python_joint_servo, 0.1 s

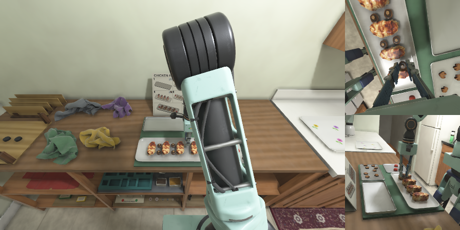R joints -32 31 -30 117 25 38 75, 456 56 958, 0 0 -100, 100 1 0, 24. Torso joints 427. Base. Camera 2 135 1569, 73 0 -68, 1 -100 0
arm.servo_j([-0.567, 0.549, -0.525, 2.038, 0.440, 0.662, 1.317])
arm.gripper.move(0.024)
torso.move(0.427)
base.move(0.000, 0.000, 0.000)

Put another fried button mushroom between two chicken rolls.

arm.servo_j([-0.542, 0.586, -0.496, 2.040, 0.469, 0.623, 1.293])
arm.gripper.move(0.023)
